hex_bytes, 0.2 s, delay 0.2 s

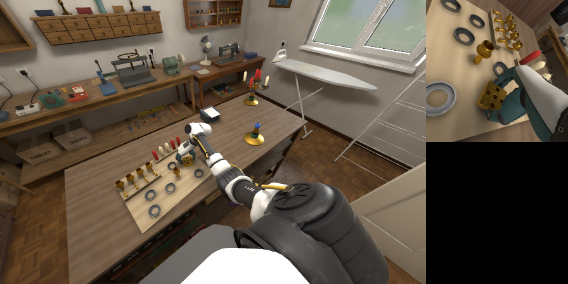R -149 668 494, 0 100 0, -97 0 -26, 51, tips 15 12 124, 24 78 125, 7 78 125, -10 41 58, -21 40 52. Base. Head -37 46. Camera 696, 0 72 69, 100 0 0

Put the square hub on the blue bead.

7605C270A8007FCACAA048138D67BA7F77977EB7F979E7DA7F48157F7800800800800800800800800
